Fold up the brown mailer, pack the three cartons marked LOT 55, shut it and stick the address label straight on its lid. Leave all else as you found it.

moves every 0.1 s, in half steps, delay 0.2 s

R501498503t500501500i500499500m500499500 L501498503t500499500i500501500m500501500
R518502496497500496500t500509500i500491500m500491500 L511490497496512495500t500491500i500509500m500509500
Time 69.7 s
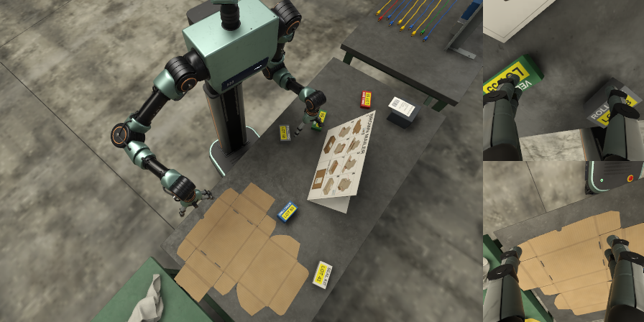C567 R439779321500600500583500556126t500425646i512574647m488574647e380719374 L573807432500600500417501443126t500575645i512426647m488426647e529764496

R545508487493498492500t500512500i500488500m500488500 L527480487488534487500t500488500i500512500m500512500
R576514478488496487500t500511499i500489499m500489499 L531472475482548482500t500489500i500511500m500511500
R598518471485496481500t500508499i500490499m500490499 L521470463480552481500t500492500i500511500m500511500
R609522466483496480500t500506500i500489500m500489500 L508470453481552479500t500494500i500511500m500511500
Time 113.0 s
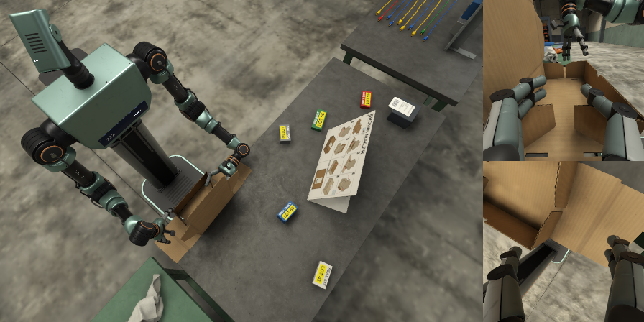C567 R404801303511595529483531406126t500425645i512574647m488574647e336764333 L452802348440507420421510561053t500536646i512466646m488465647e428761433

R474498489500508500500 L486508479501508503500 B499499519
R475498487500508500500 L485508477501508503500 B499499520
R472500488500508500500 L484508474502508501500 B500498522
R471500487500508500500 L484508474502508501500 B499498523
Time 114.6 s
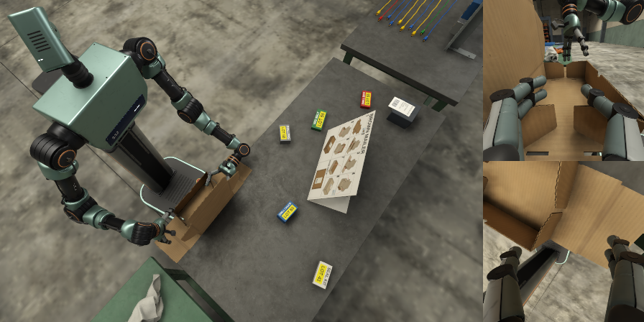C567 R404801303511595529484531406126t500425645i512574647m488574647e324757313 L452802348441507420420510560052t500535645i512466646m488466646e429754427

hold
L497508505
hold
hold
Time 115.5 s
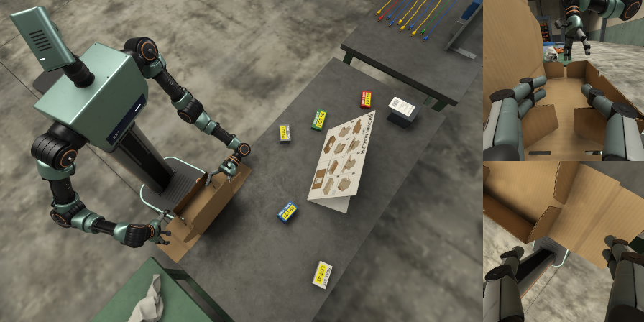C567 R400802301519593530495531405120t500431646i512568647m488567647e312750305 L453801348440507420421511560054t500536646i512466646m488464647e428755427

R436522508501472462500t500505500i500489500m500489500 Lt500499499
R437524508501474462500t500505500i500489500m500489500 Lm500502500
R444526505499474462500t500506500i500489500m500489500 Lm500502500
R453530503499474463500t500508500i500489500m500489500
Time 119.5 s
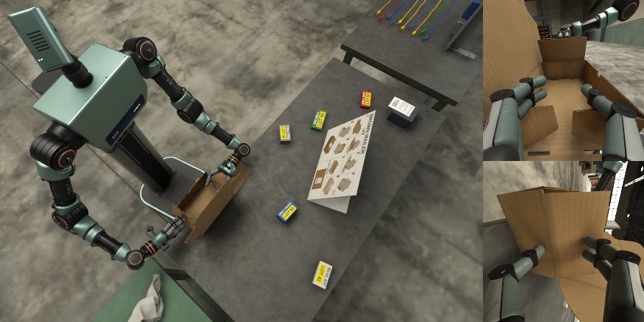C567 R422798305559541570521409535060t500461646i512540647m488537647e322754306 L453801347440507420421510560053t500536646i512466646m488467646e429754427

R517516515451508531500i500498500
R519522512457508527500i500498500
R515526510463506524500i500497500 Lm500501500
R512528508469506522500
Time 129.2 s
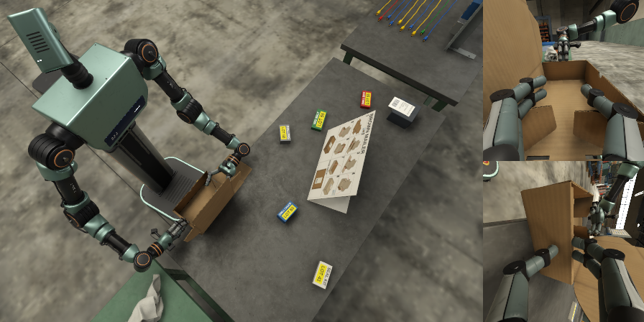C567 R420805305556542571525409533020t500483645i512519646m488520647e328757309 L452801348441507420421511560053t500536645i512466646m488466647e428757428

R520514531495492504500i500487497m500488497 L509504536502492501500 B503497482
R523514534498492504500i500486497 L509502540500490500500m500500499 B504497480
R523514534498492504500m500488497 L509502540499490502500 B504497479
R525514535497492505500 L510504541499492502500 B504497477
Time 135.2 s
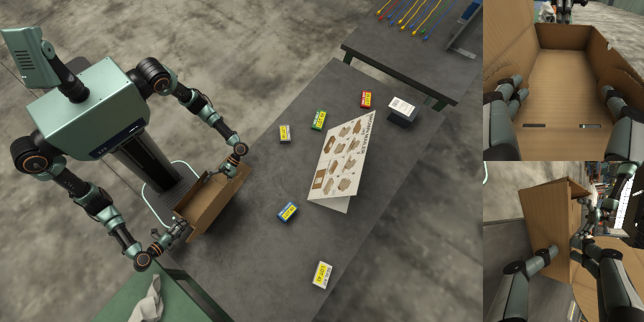C567 R421804305557541572524409533017t500483645i512517646m488517646e337761321 L454812350444541428421500562118t500569644i512431646m488437647e433758442

L504502506500498500500t500485501i500512500m500512500
L512502513i500514501m500512500
L526500533t500491501i500514501m500512500
L541494552t500496500i500513500m500512500
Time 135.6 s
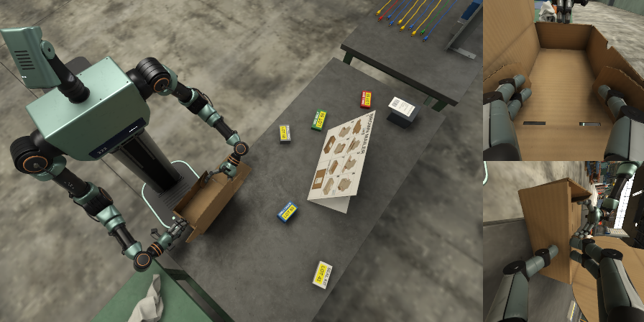C567 R421804305557540572524409533017t500483645i512517646m488517646e337761321 L455813351444541428421500561097t500557645i512441646m488446647e433758443

L551484567t500497500i500512500m500512500
Rm500495498 L549474579498500499500t500495500i500512500m500505500
L517468612497500496500t500492500i500505500m500505500
L478470639495502493500t500490500i500505500m500504500
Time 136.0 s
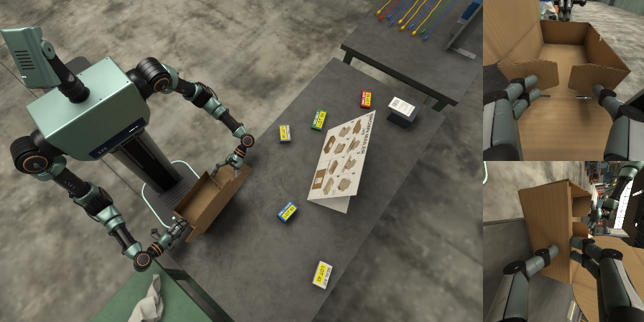C567 R421804305557540572524409533017t500483645i512517646m488517646e337761321 L465810365444541428421500561078t500552646i512456647m488459647e441751452

Rm500494498 L454488647491506491500t500490500i500504500
Ri500489497 L449516640488508489500t500497500i500505500m500505500
L448556628487508486500t500483498i500517498m500515498
L451590610488508485500t500496500i500503500m500503500
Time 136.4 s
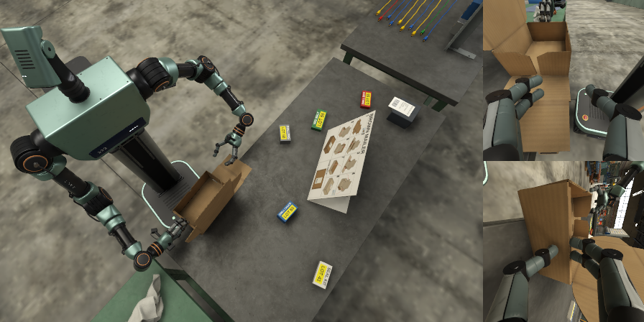C567 R421804305557541571524409533017t500483645i512517646m488517646e337761321 L458808396445540427423509563063t500542646i512462647m488463647e442733474

L465612574495510479500t500501500i500497500m500496500
L488616537503508477500t500505501
L521588499509506482500
L543556477510504489500
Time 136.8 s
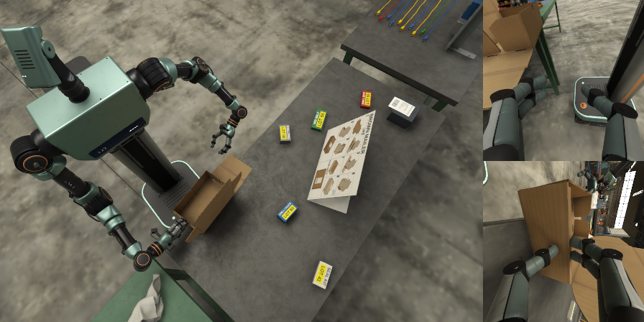C567 R421804305557541571524409533017t500483645i512516646m488517646e337761321 L451827412446543428428522566055t500538645i512465646m488466646e435739472

L554516465
L550482463502500501500
L535460475494502504500
L517448489488506505500
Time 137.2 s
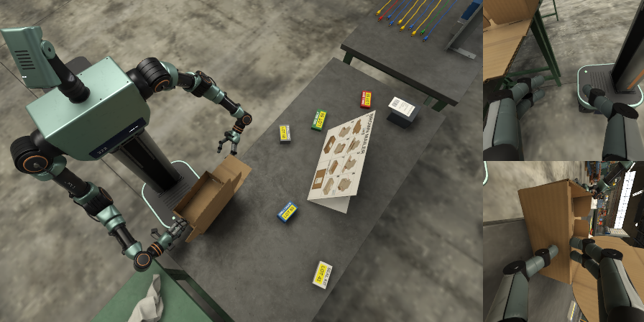C567 R421804305557541572524409533017t500483645i512517646m488517646e337761321 L461835407447549430431523568058t500539646i512463646m488463646e440748459

Rm500494499 L506446496487506504500
L505444496487506503500
L504444493494502499500i500499500
L502442487497498492500
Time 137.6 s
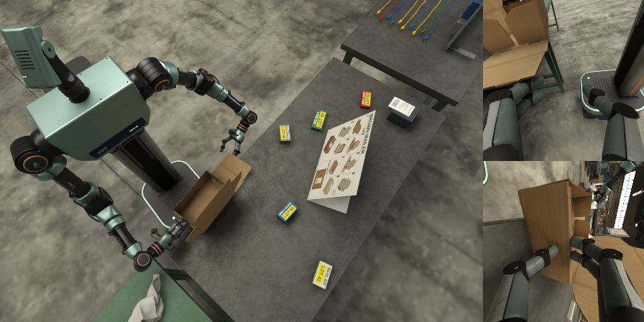C567 R421804305557541572524409533017t500483645i512517646m488517646e337761321 L464824405443541429433527569058t500539646i512463646m488463646e442744462

L497444479497496483500i500499501
L495442470494498477500
L494444459489496469500i500498500
L491448451484496465500i500498500
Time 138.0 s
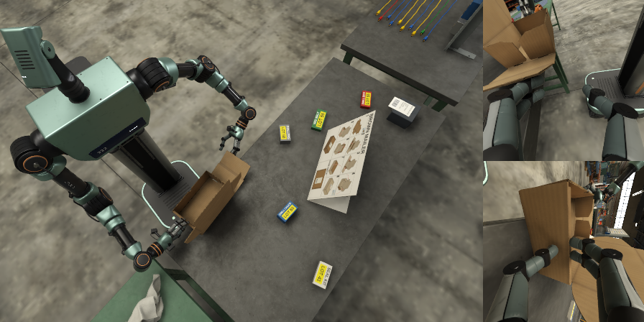C567 R421804305557541571524409533017t500483645i512516646m488517646e337761321 L464812401449546427436536568059t500539646i512463647m488463646e444732474

Rm500495499 L487456442479496462500
L487466437472498459500
L492476436468504457500
Ri500490497 L496482433465510453500
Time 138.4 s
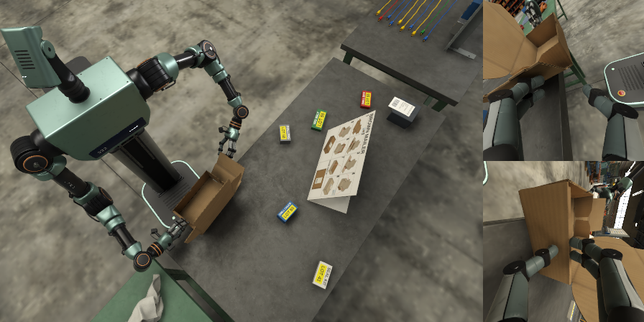C567 R421804305557541571524409533017t500483645i512516646m488517646e337761321 L463803389464546419448562559059t500539646i512463647m488463646e446722480

Rm500495498 L499486432467516454500
L502486429469522455500i500497500
L504484430472526454500
L504484430475532456500
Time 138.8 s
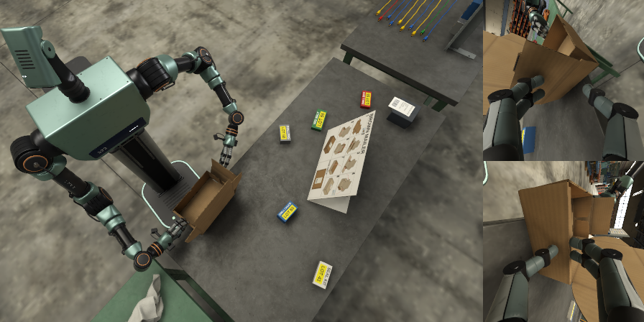C567 R421804305557541571524409533017t500483645i512516646m488517646e337761321 L463799374468537413480588544059t500539646i512463647m488463646e439733475

L502490429477548461500
L501498428484562465500
L495504444511546461500i500499500
L490506463538516456500
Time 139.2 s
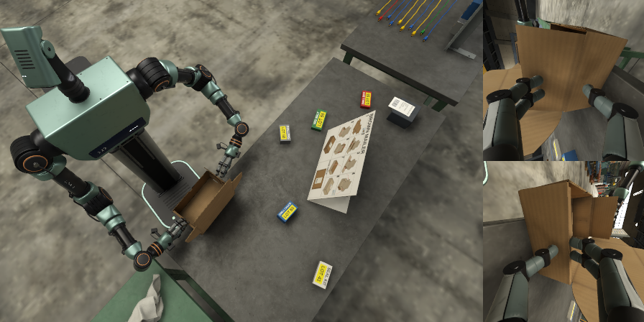C567 R421804305557541571524409533017t500483645i512516646m488517646e337761321 L463797362453533418515595529060t500539646i512461647m488463646e439743465

Rm500495499 L485508477546498454500i500501500
L487512478544494457500
L492520480540492462500i500502500
L495526479535492466500t500500499
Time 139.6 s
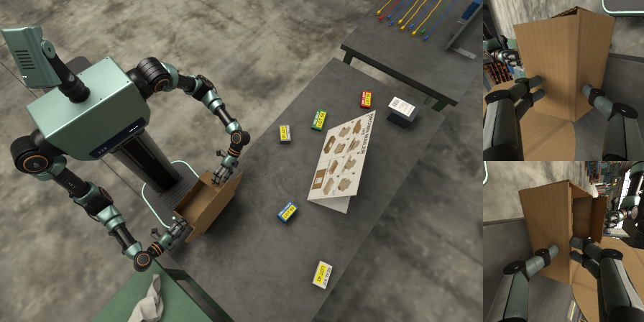C567 R421804305557541571524409533017t500483645i512517646m488517646e337761321 L461800354461569439549572550060t500539646i512460646m488463646e438751454

L495528484530494473500i500503500
L495528488524494479500i500503501
L496520494515496488500i500504501
L496510498
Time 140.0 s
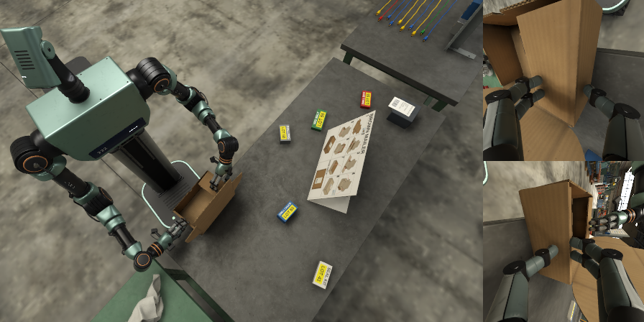C567 R421804305557541571524409533017t500483645i512517646m488517646e337761321 L461806351480587454559548565061t500539645i512461646m488463646e426760442

L497506501503500499500
L497504501
Lt500499501
Ri500489496
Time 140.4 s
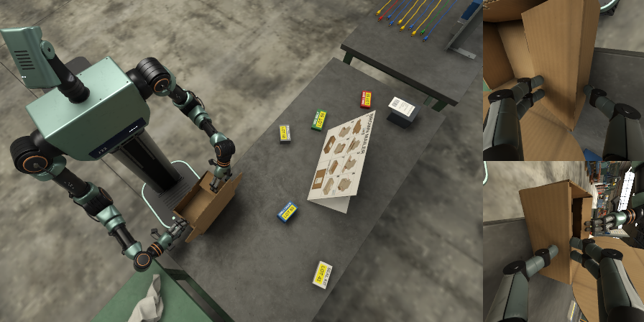C567 R421804305557541571524409533017t500483645i512517646m488517646e337761321 L461807351483588457560545567060t500540645i512462647m488463646e424761440

L496504500503500499500i500501499m500505500
L492506498509498496500t500499500
Rm500494498 L491510495515498492500t500500499m500505500
L492512494520498488500m500505500
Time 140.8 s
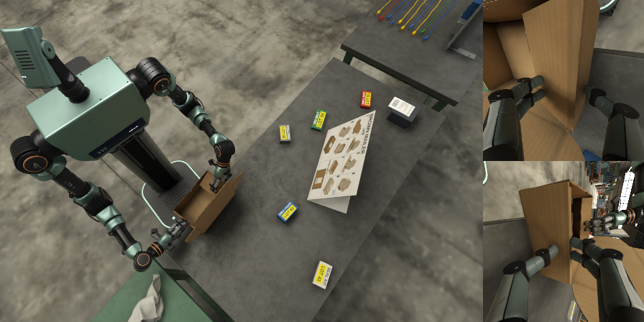C567 R421804305557541571524409533017t500483645i512517646m488517646e337761321 L461808351484590459560542568058t500540646i512463646m488466646e422762438

L496516495522496487500t500495500i500503500m500503500
L496518498521496486500t500493500i500504500
Ri500489497 L500520500519496485500t500493500i500504500m500502500
L500518500518498487500t500494500i500504500m500504500
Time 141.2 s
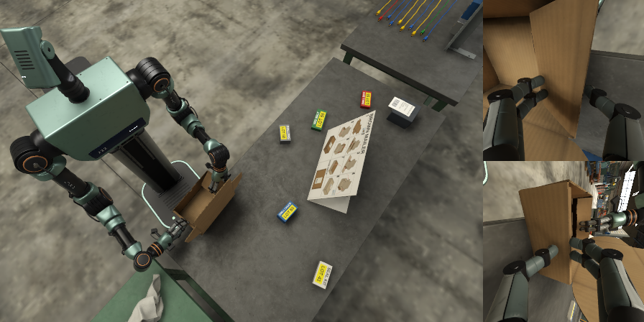C567 R421804305557541571524409533017t500483645i512516646m488517646e337761321 L460810350494596472561526575055t500538645i512465646m488469646e414764427

L500516500516498490500t500494500i500504500m500505500
L500516500513498491500i500504500m500505499
L499516502511498492500t500494499i500505500m500505499
L500516504507498495500t500493499i500505500m500505500
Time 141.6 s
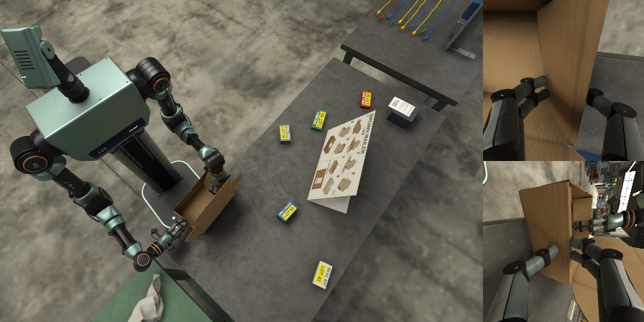C567 R421804305557541571524409533017t500483645i512517646m488517646e337761321 L461814351502599483562512578047t500534645i512469646m488472646e407765420

L502514505504500497500t500492499i500505500m500505500
Rm500495499 L502512505503500499500t500491498i500505499m500506499
L502510505t500491498i500506499m500507499
L502510505t500491499i500506499m500508499
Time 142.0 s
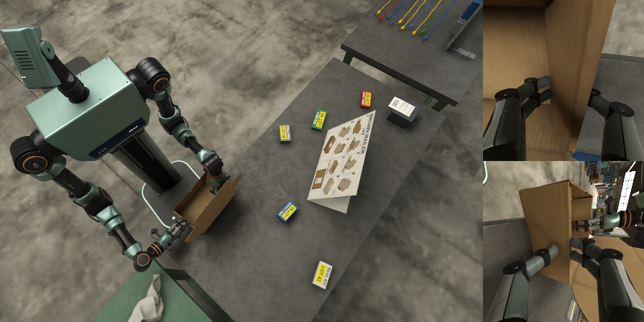C567 R421804305557541571524409533017t500483645i512517646m488517646e337761321 L461816352505599487561507579036t500529645i512474646m488477645e405765418

L502508505t500491499i500506499m500508499
L502504505t500491499i500506499m500508499
L502504505t500490498i500507499m500508499
L502504505t500490497i500508498m500510497
